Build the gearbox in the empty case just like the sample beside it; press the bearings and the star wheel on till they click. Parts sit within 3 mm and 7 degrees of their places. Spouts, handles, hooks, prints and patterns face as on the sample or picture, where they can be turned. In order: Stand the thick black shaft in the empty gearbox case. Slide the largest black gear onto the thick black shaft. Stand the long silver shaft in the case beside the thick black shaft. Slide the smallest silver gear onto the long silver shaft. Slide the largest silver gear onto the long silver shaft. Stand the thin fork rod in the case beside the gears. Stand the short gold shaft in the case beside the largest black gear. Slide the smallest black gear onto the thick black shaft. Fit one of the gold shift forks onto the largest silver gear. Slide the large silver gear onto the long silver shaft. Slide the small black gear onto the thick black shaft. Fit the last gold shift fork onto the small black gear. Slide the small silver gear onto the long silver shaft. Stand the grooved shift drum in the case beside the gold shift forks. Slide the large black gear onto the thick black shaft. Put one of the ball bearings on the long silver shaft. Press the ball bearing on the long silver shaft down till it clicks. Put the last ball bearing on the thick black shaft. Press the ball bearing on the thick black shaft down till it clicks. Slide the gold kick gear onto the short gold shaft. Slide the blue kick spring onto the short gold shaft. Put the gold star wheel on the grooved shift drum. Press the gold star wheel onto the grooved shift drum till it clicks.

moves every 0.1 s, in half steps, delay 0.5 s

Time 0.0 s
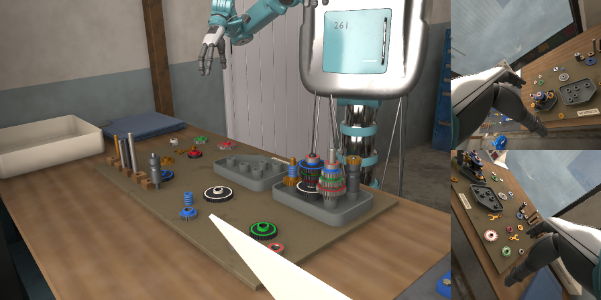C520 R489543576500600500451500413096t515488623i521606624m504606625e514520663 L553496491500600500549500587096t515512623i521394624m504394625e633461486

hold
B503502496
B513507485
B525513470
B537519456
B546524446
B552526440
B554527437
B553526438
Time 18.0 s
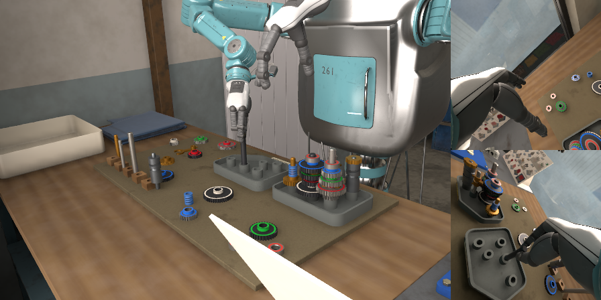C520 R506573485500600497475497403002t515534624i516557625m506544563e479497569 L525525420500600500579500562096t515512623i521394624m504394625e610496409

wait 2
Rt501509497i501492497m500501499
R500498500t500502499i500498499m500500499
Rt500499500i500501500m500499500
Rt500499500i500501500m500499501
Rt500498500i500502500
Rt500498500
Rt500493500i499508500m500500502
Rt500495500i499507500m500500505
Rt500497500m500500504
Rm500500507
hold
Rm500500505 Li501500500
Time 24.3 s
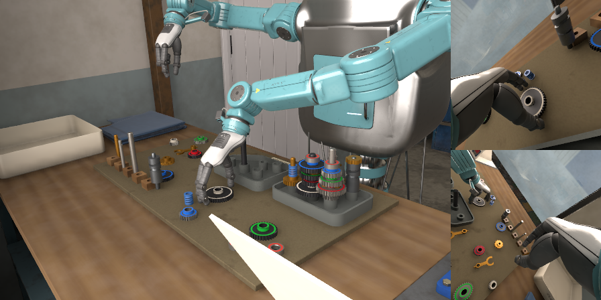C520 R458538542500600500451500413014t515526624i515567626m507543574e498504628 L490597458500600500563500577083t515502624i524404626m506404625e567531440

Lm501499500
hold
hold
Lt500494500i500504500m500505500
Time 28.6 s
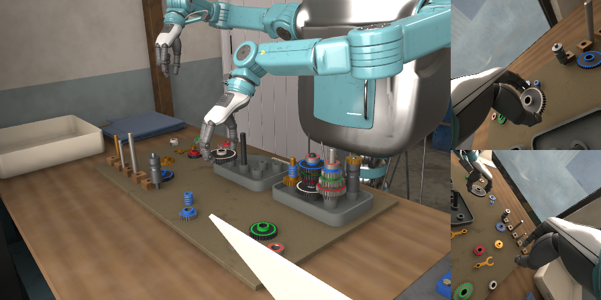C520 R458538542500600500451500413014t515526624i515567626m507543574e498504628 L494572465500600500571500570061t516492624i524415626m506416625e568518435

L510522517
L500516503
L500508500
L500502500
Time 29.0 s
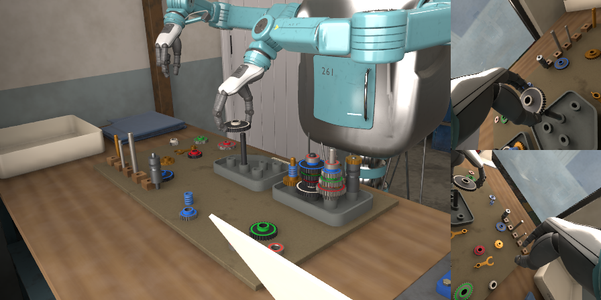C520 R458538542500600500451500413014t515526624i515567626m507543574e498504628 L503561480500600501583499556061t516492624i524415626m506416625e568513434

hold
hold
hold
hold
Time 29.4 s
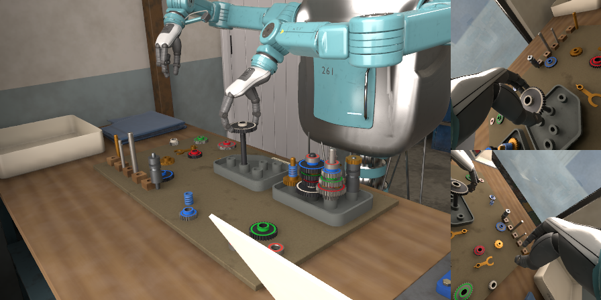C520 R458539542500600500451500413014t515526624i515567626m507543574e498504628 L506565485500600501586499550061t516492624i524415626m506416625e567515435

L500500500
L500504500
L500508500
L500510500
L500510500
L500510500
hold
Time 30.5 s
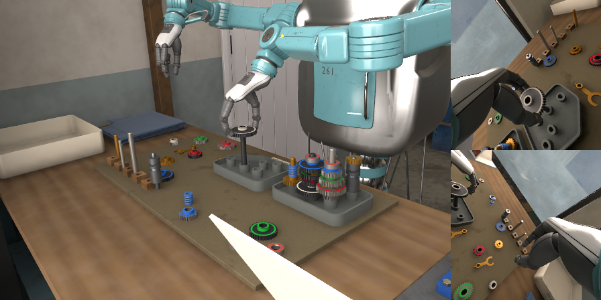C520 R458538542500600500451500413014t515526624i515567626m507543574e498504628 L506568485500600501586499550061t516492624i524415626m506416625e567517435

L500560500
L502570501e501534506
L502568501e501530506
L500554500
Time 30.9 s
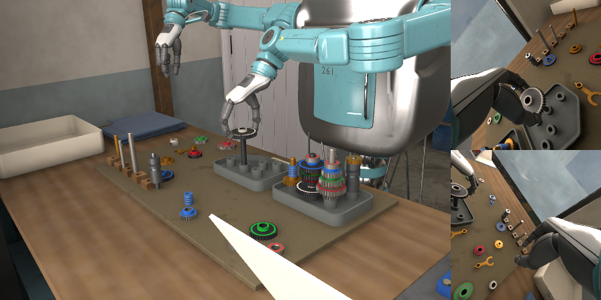C520 R458538542500600500451500413014t515526624i515567626m507543574e498504628 L506568485500600501586499550061t516492624i524415626m506416625e567517435

L500534500
L500518500
L500506500
hold
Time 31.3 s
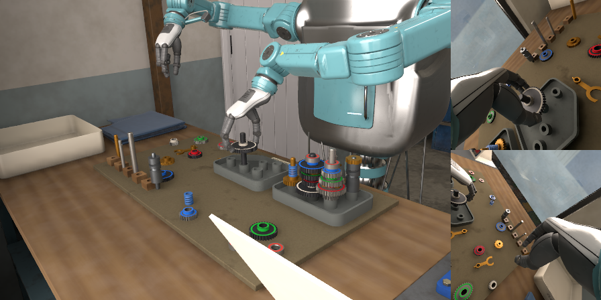C520 R458539542500600500451500413014t515526624i515567626m507543574e498504628 L506579485501600501586499551061t516492624i524415626m506416625e568523436

hold
Lt500493500i500502500m500505499
L500498500t501500500i500500501m500501500
Lt500501500i500499500m500499500
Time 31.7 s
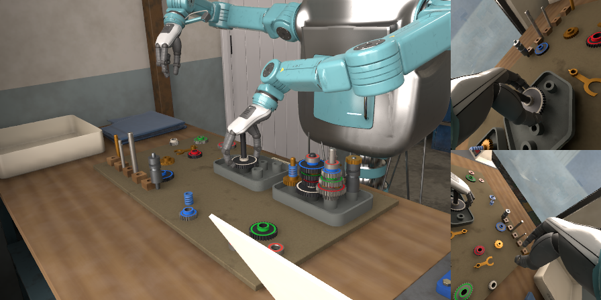C520 R458538542500600500451500413014t515526624i515567626m507543574e498504628 L506588485500600501586499551061t516492624i524415626m506416625e568527437

Lt500501500i500498500m500498500
Lt500502500i500498500m500498500
Lt500503500i500497500m500497500
Lt500507500i500493500m500492500
hold
Li500496499
Lt499501500
hold
R498500503
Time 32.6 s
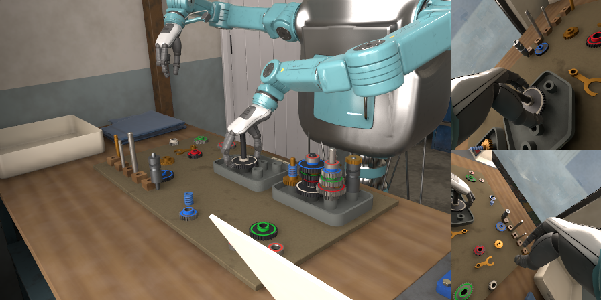C520 R458538542500600500451500413014t515526624i515567626m507543574e498504628 L506588485500600501586499550067t516495624i524412626m506413625e568527437

R495500507500502500500
R490502510498506499500
R485504514498508499500
R482506519497510498500
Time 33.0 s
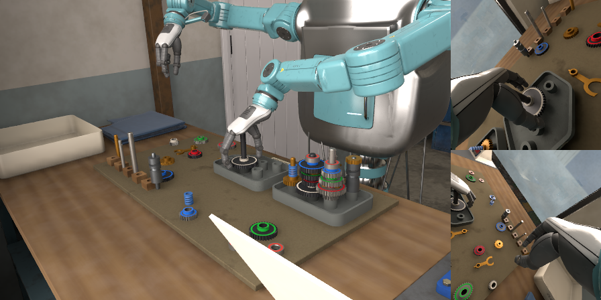C520 R458538542500600500451500413014t515526624i515567626m507543574e498504628 L506588485500600501586499551079t515501624i524407625m506406625e568527437

R481506523497510498500
R480510525497512498500
R478512524494512498500
R477516523493512495500
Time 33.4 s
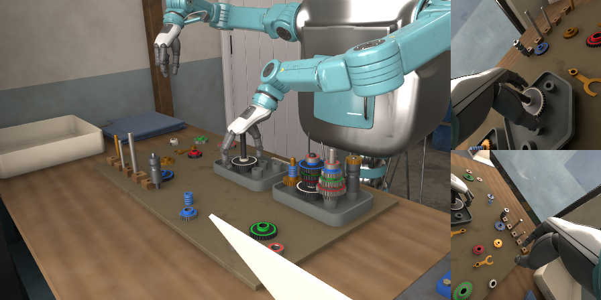C520 R457539543500600499449500414014t515526624i515567626m507543574e498505628 L506588485500600501586499550079t515501624i524406625m506406625e568527437

R475518521493512495500e510520507
R477524518493512495500e508520506
R479526512492512494500e501542498 Le500502500
R481528506491510491500e497550493
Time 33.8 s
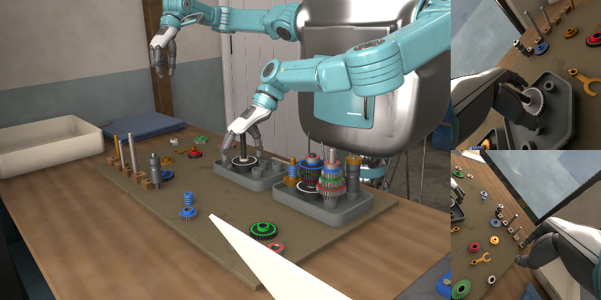C520 R453540548502600497442498419014t515526624i515567626m507543574e500508630 L506588485500600501586499550079t515501624i524406625m506406625e568527437

R479532495490508490500e492556487
R480544480490506490500e485558477
R483542468491504491500e481552472
R488532462493500493500
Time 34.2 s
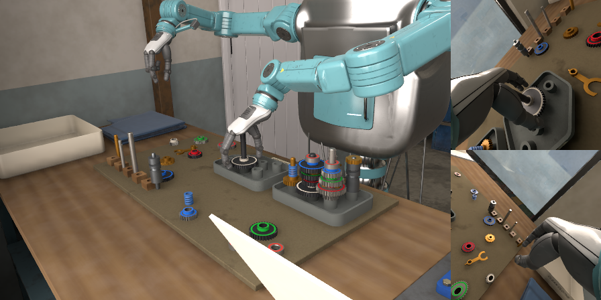C520 R448545552505600491435497424014t515526624i515567626m507543574e501512632 L506588485500600501586499550079t515501624i524406625m506406625e568528437

R493528455495498494500e477532467
R493524448496496495500e473526461
R496520440498494496500e471520457
R498514434498490499500e469514454
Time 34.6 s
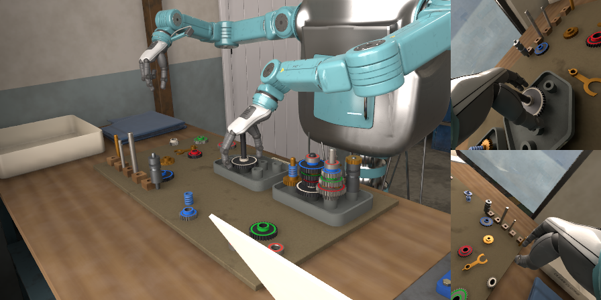C520 R444552549511598484431496428014t515526624i515567626m507543574e499523629 L506588485500600501586499551079t515501624i524406625m506406625e568527437

R499510433500490500500e469506451
R502504432503490502500e469498451
R500498434504488505500e470492452
R501496437505488506500e470486452
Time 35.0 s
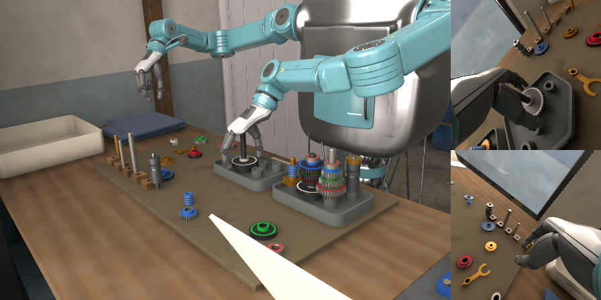C520 R443557540515597482432497426014t515526624i515567626m507543574e496528623 L506588485500600501586499551079t515501624i524406625m506406625e568527437

R500492441507488507500e474482454
R501488447507490510500e475478455
R500484451507492510500e479474458
R497484459507492510500e482472463
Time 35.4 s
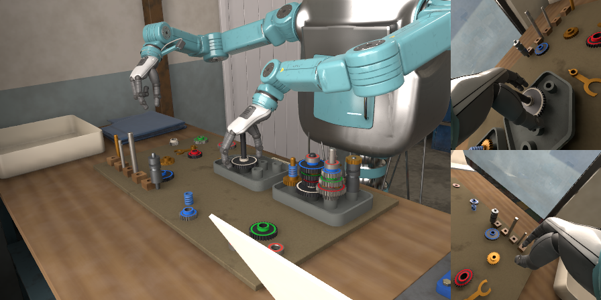C520 R443558526516597484438498421014t515526624i515567626m507543574e489530613 L506588485500600501586499551079t515501624i524406625m506406625e568527437

R497484463507492510500e484472467
R497484470507494510500e488474472
R496486478507496510500e490476476
R497486483506496509500e493478483
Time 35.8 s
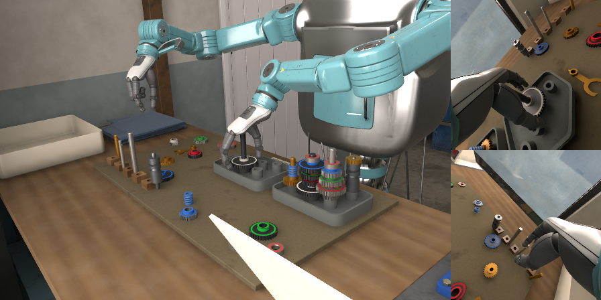C520 R443556515511599490445498417014t515526624i515567626m507543574e483527603 L506588485500600501586499551079t515501624i524406625m506406625e568528437

R498490486505498506500e495484487
R497492490504498505500e497490490
R497496493e499496494
Re500496497
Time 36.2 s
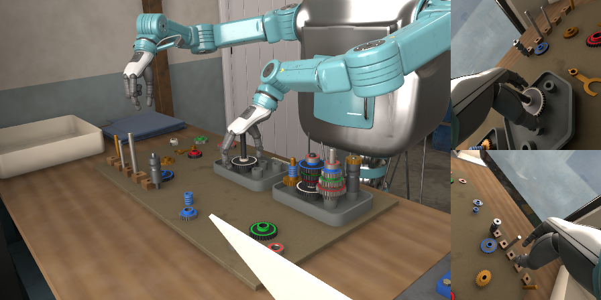C520 R442553508505600497449499414014t515526624i515567626m507543574e480521596 L506588485500600501586499551079t515501624i524406625m506406625e568527437

R500500500
hold
hold
hold
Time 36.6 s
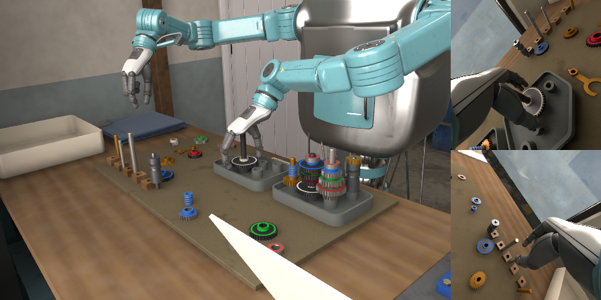C520 R441551505500600500451500413014t515526624i515567626m507543574e479517593 L506588485500600501586499550079t515501624i524406625m506406625e568527437

R491502481t500497500i500503500 L500484500
R481508462 L500466497
R472520443 L502444487
R469532436 L505430469500502500500e514454470
R476544451 L509426443500506500500e533448450
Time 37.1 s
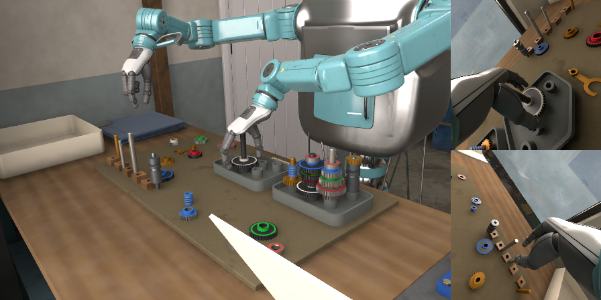C520 R441551505500600500451500413014t515526624i515567626m507543574e479517592 L506588485500600501586499551079t515501624i524406625m506406625e568527437

R485550472 L513434416500508500500e556452435
R495542489 L518444400500510500500
R500524497 L518452395498512499500
R500512500 L518458392500512497500
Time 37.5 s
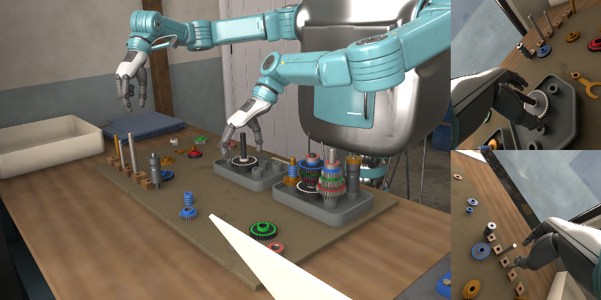C520 R438553499500600500451500413018t515524624i515570626m507544574e478518585 L506581484500600501586499551079t515501624i524406625m506406625e569524435

L516456391500510500500
L519458391500510500500
L518458392500510500500e576476466
L516460398500510500500e567478474
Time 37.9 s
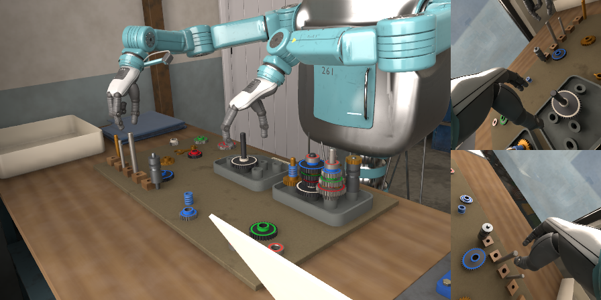C520 R434562492500600500451500413018t515524624i515570626m507544574e478521577 L509567469500600501589500546079t515501624i524406625m506406625e579515423

R500500500 L515464407500508500500e554484482
L512472428500508500500
L508480447
L505488472
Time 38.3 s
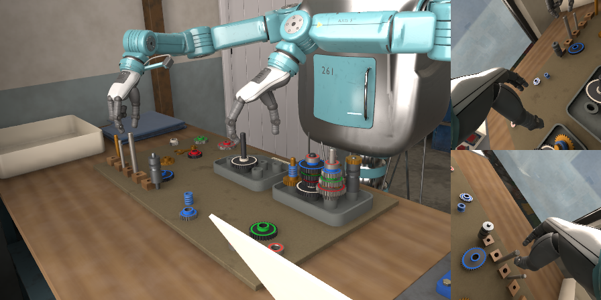C520 R434564492500600500451500413018t515524624i515570626m507544574e478522577 L513559446500600500592500539079t515501624i524406625m506406625e596510413

L501496491
hold
hold
hold
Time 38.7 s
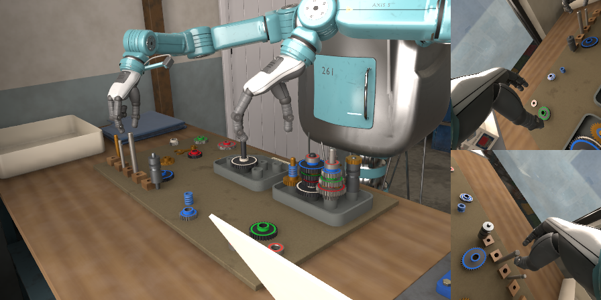C520 R434563492500600500451500413018t515524624i515570626m507544574e478522577 L516551427500600501595499532079t515501624i524406625m506406625e607507409

R501516498500502500500t500506500i500494500 L500500500
R501532498
R501536498t500506500i500494500
R500526500t500505500i500493500
R500514500t500504500i500494500
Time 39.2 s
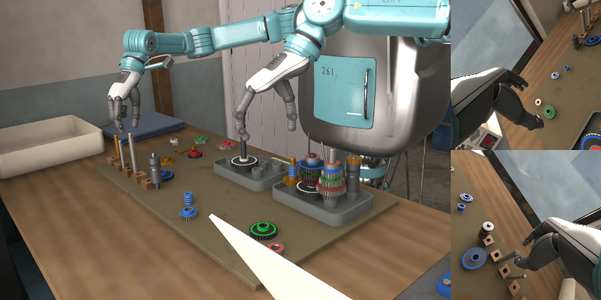C520 R434563492500600500451500413018t515524624i515570626m507544574e478522577 L516550424500600501595499532079t515500624i524406625m506406625e609507408

Rt500504500i501493500
Rt500505500i501493500
Rt500501499i500497499
Rt501506498i501493497m500500499
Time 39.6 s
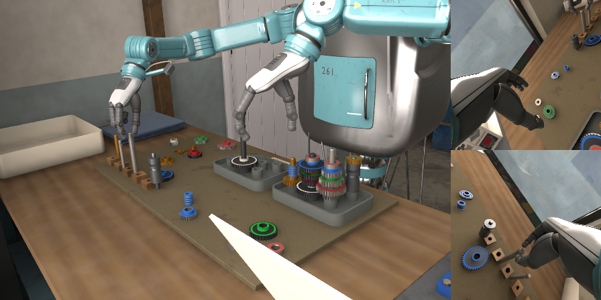C520 R434569491500600500450500413009t515530624i515564626m507544574e478525577 L516550424500600501595499532079t515500624i524406625m506406625e609507408

Rt501511496i502489495m500500497
Rt501514495i502487495
Rt501514496m500500497
Rm500500497
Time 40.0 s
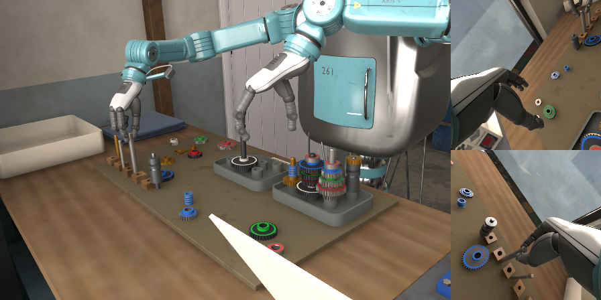C520 R434570491500600500450500413004t515532625i516559626m507544574e478525577 L516550424500600500595499532079t515500624i524406625m506406625e609507408

Rm500500497
Rm500500497
hold
Rm500500497
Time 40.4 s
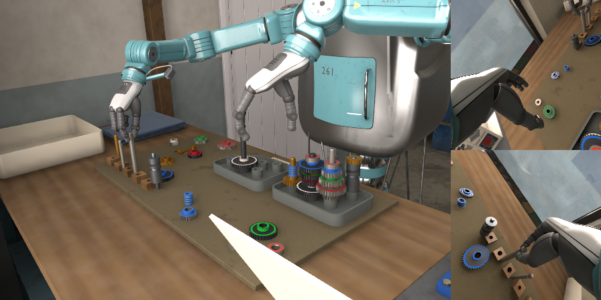C520 R434570491500600500450500413002t515533624i516557625m507544571e478525577 L516550424500600501595499532079t515501624i524406625m506406625e609507408

hold
hold
R500484500t502513496m500500497
R503466500
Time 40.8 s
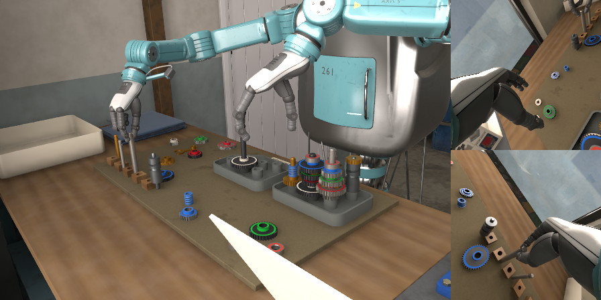C520 R434570491500600500450500413002t515533624i516557625m507544567e478525577 L516550424500600500595499532079t515500624i524406625m506406625e609507408

R511442498
R526428494
R558434487e496468509
R588452480
R607474478
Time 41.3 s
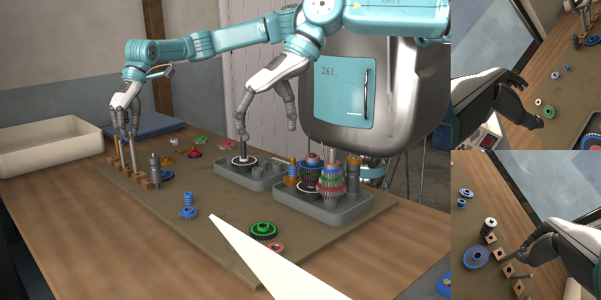C520 R434568491500600500450500413002t515533624i516557625m507544564e478525577 L516550424500600501595499532079t515500624i524406625m506406625e609507408

R612486477
R613490475
R613492475
R613492475
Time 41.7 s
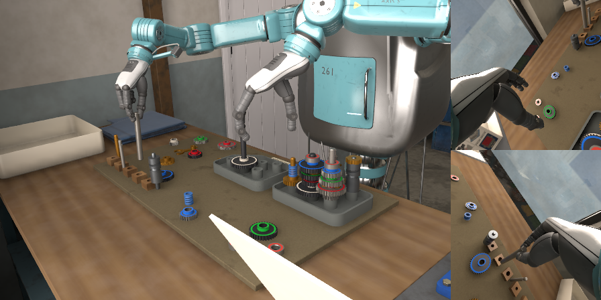C520 R443556489500600500450500413002t515533624i516557625m507544563e477520578 L516550424500600501595499532079t515500624i524406625m506406625e609507408

R613492475e501492461
R613492475e502490452
R613492475e505492442
R613498475
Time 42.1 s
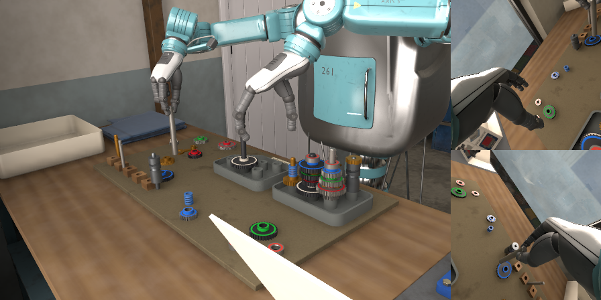C520 R466553484499600500450500413002t515533624i516557625m507544563e477519578 L516550424500600501595499532079t515500624i524406625m506406625e609507408

R608504476
R593520480
R572534485
R540538492
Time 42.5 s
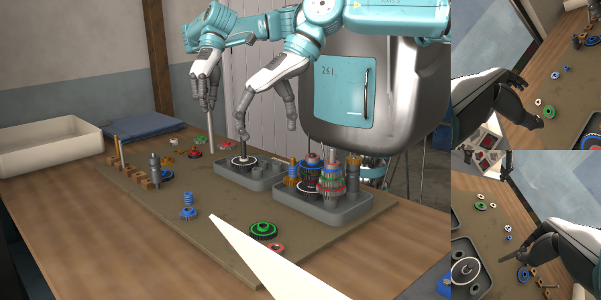C520 R489551480500600500450500413002t515533624i516557625m507544563e477518570 L516550424500600500595499532079t515501624i524406625m506406625e609507408

R517532497
R503520500
R500508500
hold
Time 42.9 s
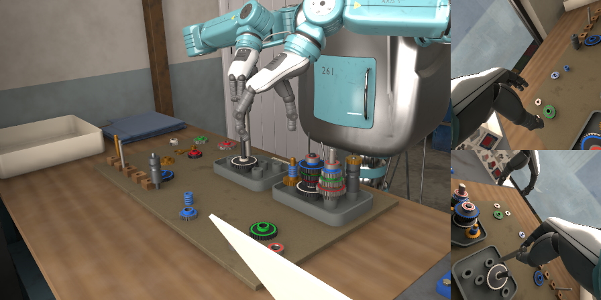C520 R510554475500600500450500413002t515533624i516557625m507544563e480518557 L516550424500600500595499532079t515501624i524406625m506406625e609507408

hold
hold
hold
hold
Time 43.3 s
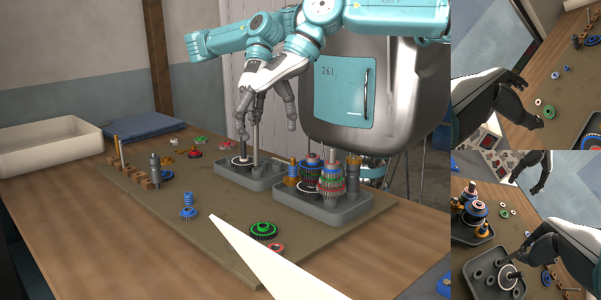C520 R514559474500600500450500413002t515533624i516557625m507544563e481522553 L516550424500600500595499532079t515501624i524406625m506406625e609507408

R500502503
R501504506
R501508506499500502500
R500508503
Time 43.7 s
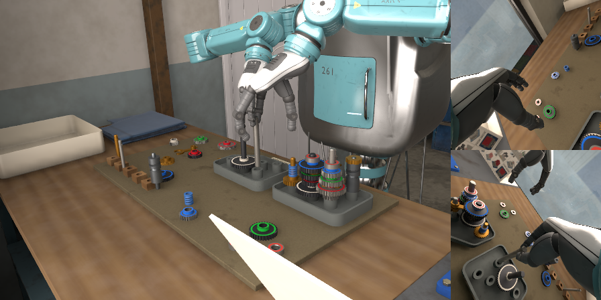C520 R514560474500600500450500413002t515533624i516557625m507544563e481523553 L516550424500600500595499532079t515500624i524406625m506406625e609507408

R499508502
R498506499
R500506500
R500506500
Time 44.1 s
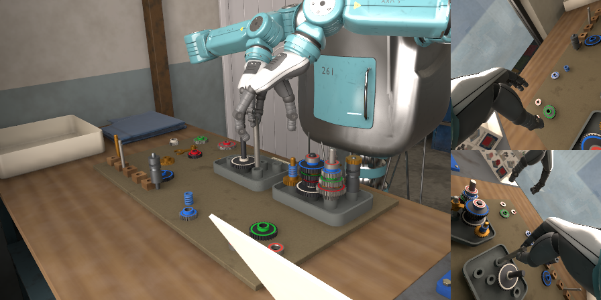C520 R514560475500600500450500413002t515533624i516557625m507544563e481523554 L516550424500600501595499532079t515501624i524406625m506406625e609507408

R500508500
R500510500
R500510500
R500510500
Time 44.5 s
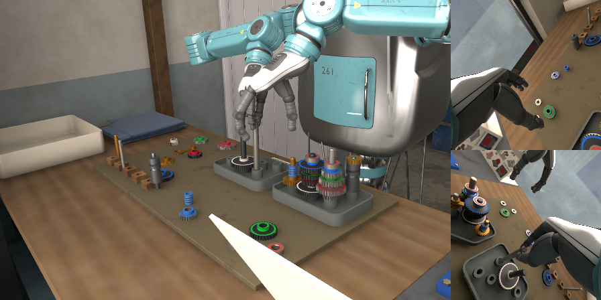C520 R514562475499600499450499413002t515533624i516557625m507544563e481524555 L516550424500600501595499532079t515500624i524406625m506406625e609507408

R500510500e498500503
R500512500e498500503
R500508500
R500504500
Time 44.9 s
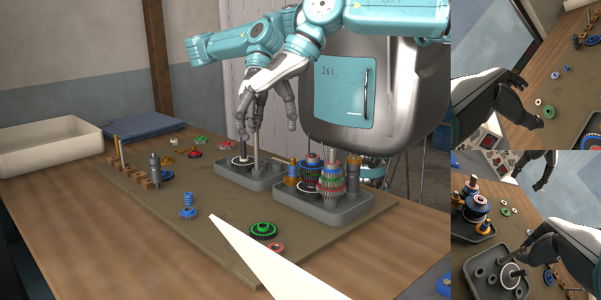C520 R514564475499600499450499413002t515533624i516557625m507544563e481525555 L516550424500600501595499532079t515501624i524406625m506406625e609507408

hold
hold
Rt501509498i502492498m500501500
Rt500502500i500498500m500501500
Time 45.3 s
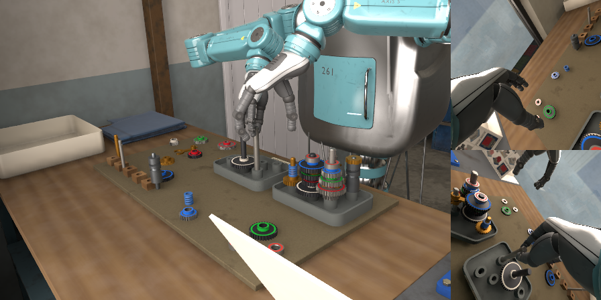C520 R514567475499600499450499413002t515533624i516557625m507544563e481526555 L516550424500600501595499532079t515501624i524406625m506406625e609507408

R502498501t500499500i500501500m500499500
Rt500498500m500499500
R500500500t500498499i500502499
Rt500498500
Rt500494500i499508500m500500502
Rt500495500m500500507
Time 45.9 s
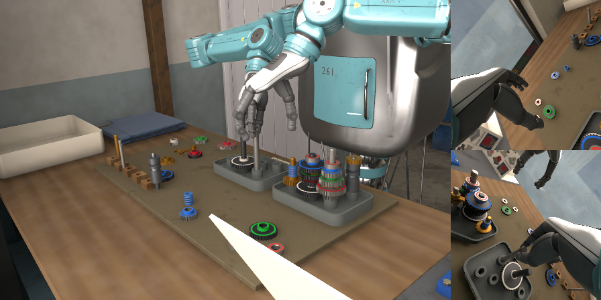C520 R514567475499600499450499413003t515533624i516558626m507545563e481526555 L516550424500600500595499532079t515500624i524406625m506406625e609507408

Rt500497500m500500505
hold
R500492500t500497500i500504500m499500502
R500476500t500491500i500509500
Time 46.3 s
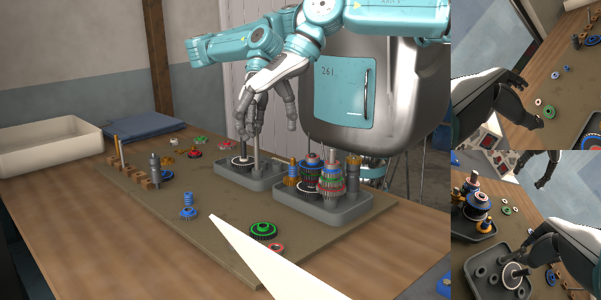C520 R514567475499600499450499413006t515531624i516560625m507544563e481526555 L516550424500600501595499532079t515501624i524406625m506406625e609507408

R493460510498500499500m500500502
R480452525498500496500m500500502
R462464549498500496500m500500504
R443490573497498493500
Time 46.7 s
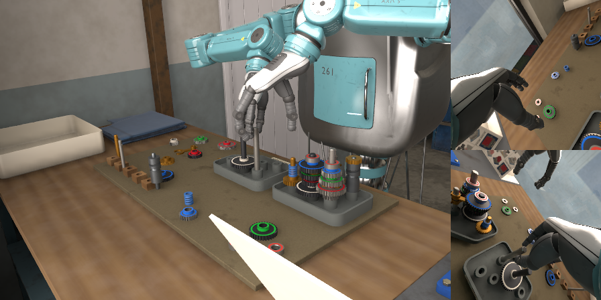C520 R514567475499600499450499413014t515526624i515567626m507544568e481526555 L516550424500600501595499532079t515500624i524406625m506406625e609507408

R432514589497498490500e489502640
R428524594495500489500e504502650
R429530592494500491500e519500646
R431530590496500492500e530494637
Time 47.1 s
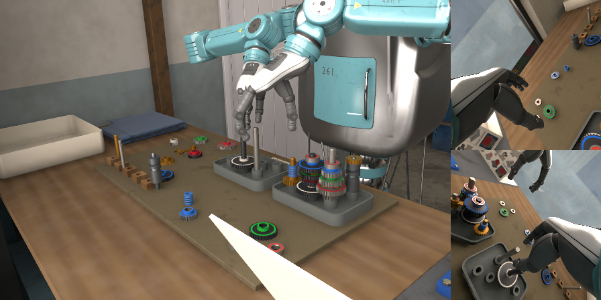C520 R512560477500600499450499413026t515518624i515576626m506543570e480523558 L516550423500600501595499532079t515501624i524406625m506406625e609507408

R428530591496500492500
R428528591497500490500
R429530592497500490500
R429530592494500491500
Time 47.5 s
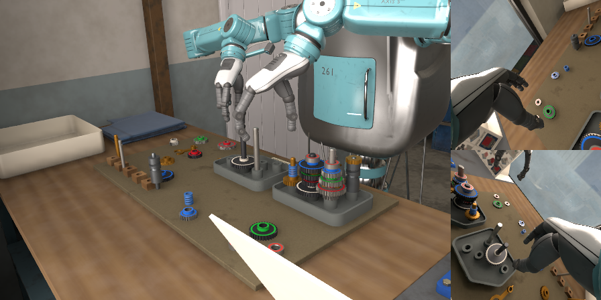C520 R499560494506600496451500413027t515517624i515576626m506543574e478523584 L516550424500600501595499532079t515501624i524406625m506406625e609507408

R428530591494500491500
R428530591496500492500
R429532589497500490500
R431532590497500490500
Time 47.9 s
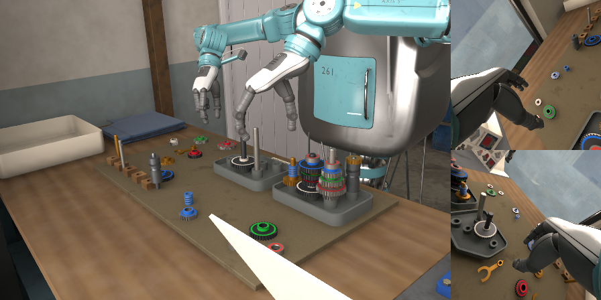C520 R485567513512599493451500413027t515517624i515576626m506543574e486520611 L516550424500600501595499532079t515500624i524406625m506406625e609507408

R431534590496500492500
R433542587496500492500
R443550573497498493500
R461558551498498496500
